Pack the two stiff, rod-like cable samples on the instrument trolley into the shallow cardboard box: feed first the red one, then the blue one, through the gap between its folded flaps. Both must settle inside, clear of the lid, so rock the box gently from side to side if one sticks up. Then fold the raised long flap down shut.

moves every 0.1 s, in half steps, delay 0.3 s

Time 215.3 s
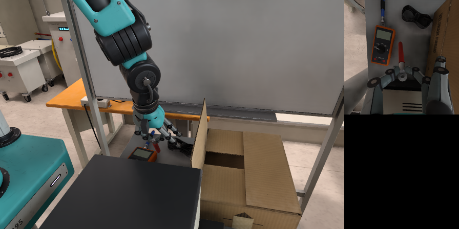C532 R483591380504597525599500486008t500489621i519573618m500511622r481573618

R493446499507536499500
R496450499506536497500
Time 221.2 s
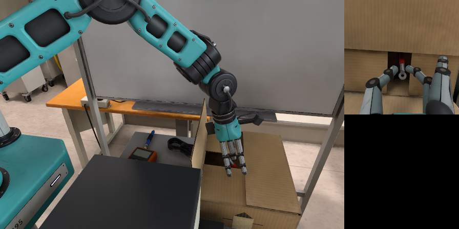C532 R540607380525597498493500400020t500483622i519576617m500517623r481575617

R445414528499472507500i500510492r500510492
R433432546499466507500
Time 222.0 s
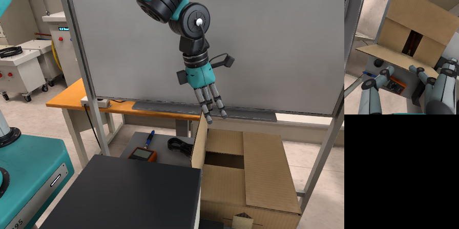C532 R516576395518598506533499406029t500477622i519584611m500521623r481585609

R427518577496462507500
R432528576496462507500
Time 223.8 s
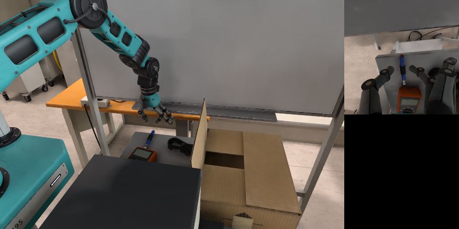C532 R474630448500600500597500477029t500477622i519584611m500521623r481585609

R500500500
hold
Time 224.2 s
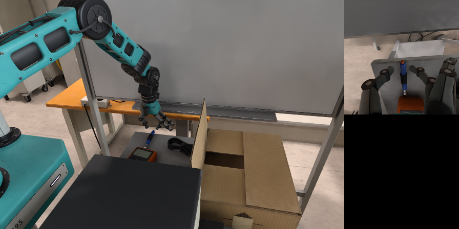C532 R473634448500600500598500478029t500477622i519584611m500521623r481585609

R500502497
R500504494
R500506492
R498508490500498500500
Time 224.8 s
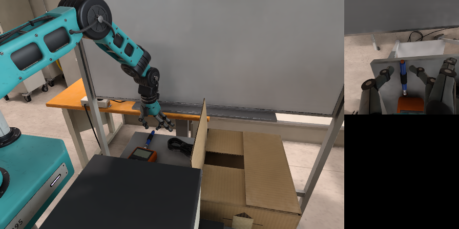C532 R473635447500600500598500478029t500477622i519584611m500521623r481585609

R499508493
R500508497
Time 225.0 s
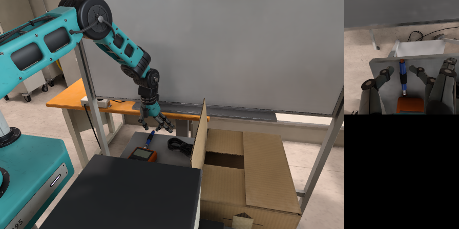C532 R473636446500600500598500479029t500477622i519584611m500521623r481585609

R500510500
R500512500
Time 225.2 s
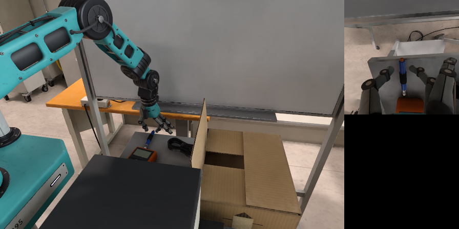C532 R473637445500600500598500479029t500477622i519584611m500521623r481585609

R500512500
R500510500
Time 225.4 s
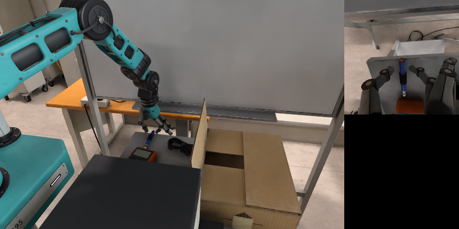C532 R473638445500600500598500479029t500477622i519584611m500521623r481585609

R500510500
R500512500
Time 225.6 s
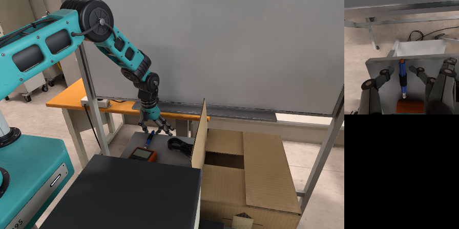C532 R473639445500600500598500479029t500477622i519584611m500521623r481585609

R500500500
hold
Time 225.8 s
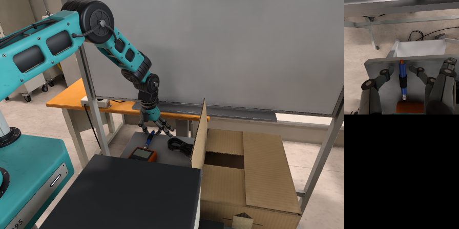C532 R473640445500600500598500479029t500477622i519584611m500521623r481585609

hold
hold
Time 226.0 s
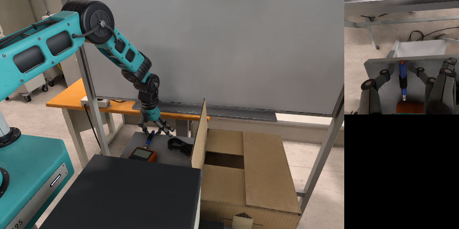C532 R473640445499600500598501479029t500477622i519584611m500521623r481585609

hold
Rt500501500
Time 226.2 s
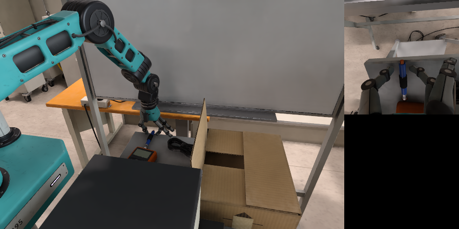C532 R473640445500600500598500479029t500477622i519584611m500521623r481585609

Rt500503500i500503498m500498500
Rt500505500m500496500
Rt500505500m500496500
Rt500505500m500496500
Rt500505500m500496500
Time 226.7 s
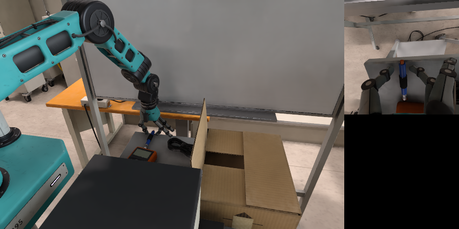C532 R473640445500600500598500479028t500478622i519585610m500521623r481585609

Rt500505500m500496500
Rt500505500m500496500
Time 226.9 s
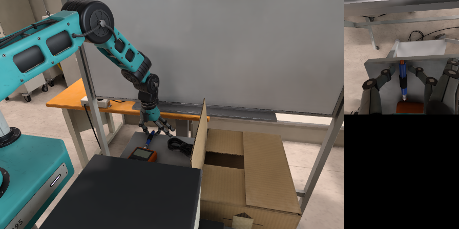C532 R473640445500600500598500479022t500481622i519586609m500518623r481585609

Rt500505500m500496500
Rt500505500m500496500
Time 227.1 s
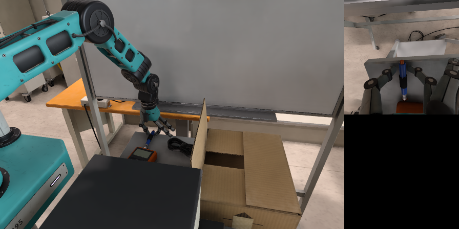C532 R473640445500600500598500479018t500483622i519586609m500516623r481585609

Rt500502500m500498500
Rt500501499i500499501m500497499r500500499
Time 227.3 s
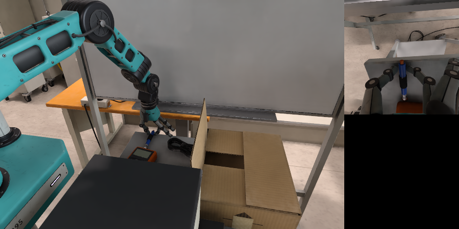C532 R473640445500600500598500479013t500486622i519586608m500514623r481585609

Rt500501499i500497503r500499501
R500496500i500496503
R500482500i500497502m500498499
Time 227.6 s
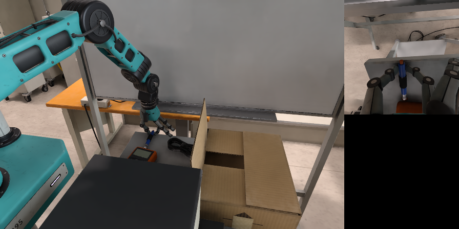C532 R473640445500600500598500479012t500487622i519586608m500513623r481585609

R500464497499500499500
R500450494494500500500i500499501r500499500
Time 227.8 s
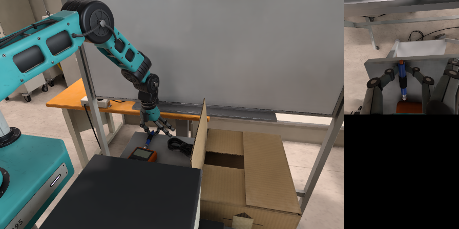C532 R473640445500600500598500479011t500487622i519585610m500513623r481584611

R497442489490500502500
R496440482484500504500
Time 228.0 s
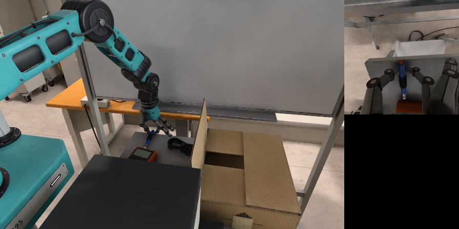C532 R473637445500600500598500479012t500487622i519582612m500513623r481584611

R493442473480500506500t500502499r500499501
R494448466475500506500
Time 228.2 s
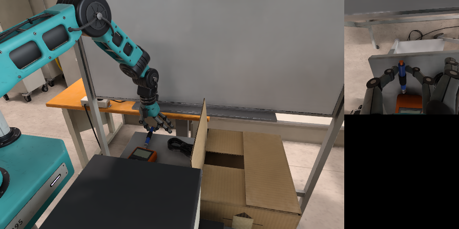C532 R473632444500600497598500479012t500487622i519582612m500513623r481583611

R491454461472500506500
R491464458469500506500
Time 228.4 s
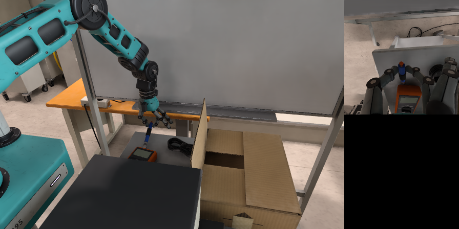C532 R472625442498600491598500479012t500487622i519582612m500513623r481582611

R492472456466500506500
R491482458465500507500
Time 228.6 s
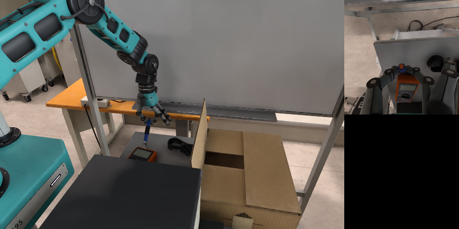C532 R472620438496598482598500479011t500487621i519581612m500513623r481582612

R490488459468500507500
R491492466475500506500
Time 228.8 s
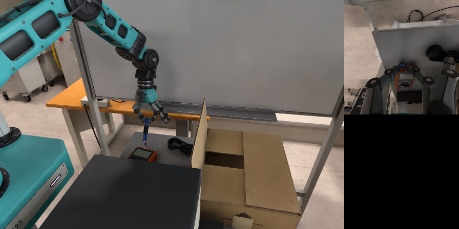C532 R471616433494596471598500479011t500487621i519581613m500513623r481582612

R494496475482500504500
R497498486489500503500
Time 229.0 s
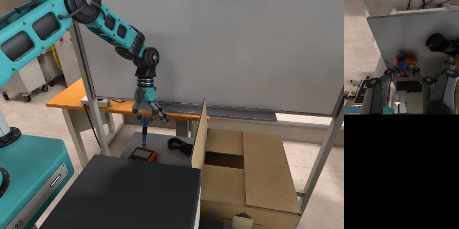C532 R470614428491591460598500479011t500487621i519581613m500513623r481582612

R499500496
hold
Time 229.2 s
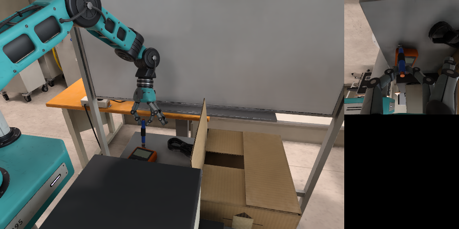C532 R469613425489587453598500479011t500487621i519581613m500513623r481582612

hold
R500472494501500499500t500503499m500494498
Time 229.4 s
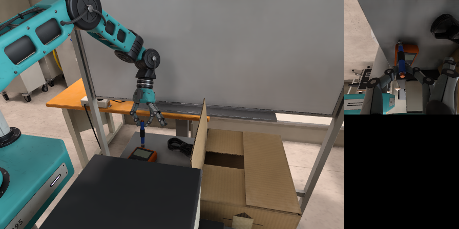C532 R469613424489586450598501479011t500487621i519581613m500513623r481582612

R498440487507502499500t500510496i500498501m500484493r500498501
R497412480514508497500t500517492i500496503m500474486r500496503
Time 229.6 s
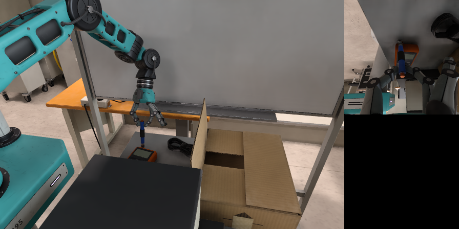C532 R469613424489586450598501479011t500487621i519581613m500513623r481582612

R494400472518514496500t500521489i500495504m500470482r500495504
R492396462524520493500i500494504r500494504
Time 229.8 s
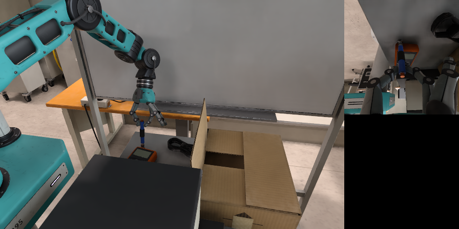C532 R468610423489586451598500479011t500487621i519581613m500513623r481582612

R491398455525524491500i500494504r500494504
R495408453525526491500r500494503
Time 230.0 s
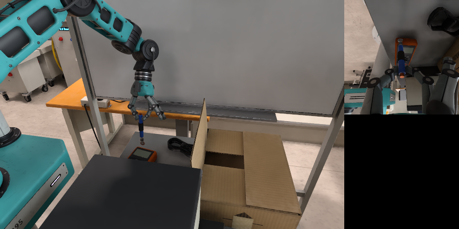C532 R468600421489589456597500475008t500488621i519579614m500511622r481579614

R499418458524528490500i500496502r500494503
R508430460524530490500i500496502r500494503
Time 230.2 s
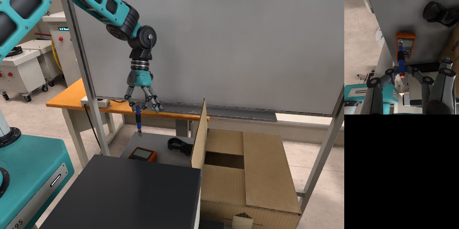C532 R467589417489593465595500468008t500489621i519576617m500511622r481576617

R514438463522530488500i500496502r500494503
R519446463520530488500i500496502
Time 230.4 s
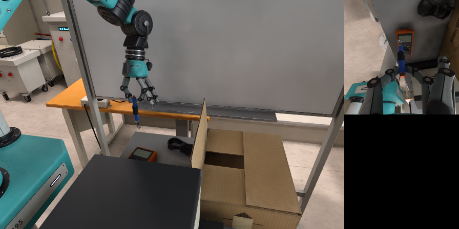C532 R467580412489596475591500459008t500489621i519573618m500511622r481572618

R521450464518530487500
R524456467517530486500
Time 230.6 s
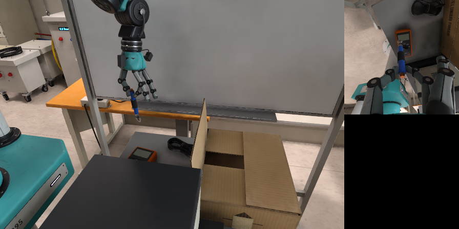C532 R468573408491598485586500449008t500489621i519571620m500511622r481569620

R527460470517530486500i500497501
R529466470515530484500
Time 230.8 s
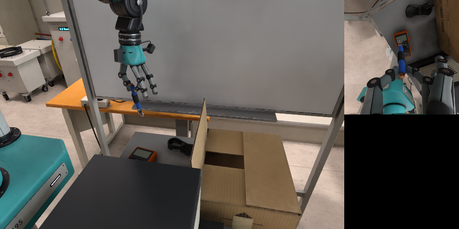C532 R470567405494600492580500440008t500489621i519569621m500511622r481566621

R532468470514532483500
R532470473513532481500
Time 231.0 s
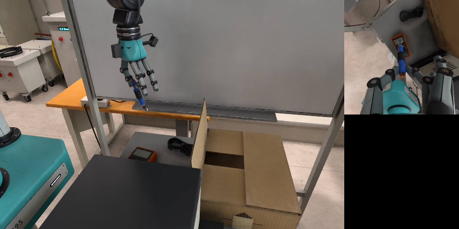C532 R472563401499600499573500431008t500489621i519567621m500511622r481566622

R534474474511532483500
R534478477511532483500
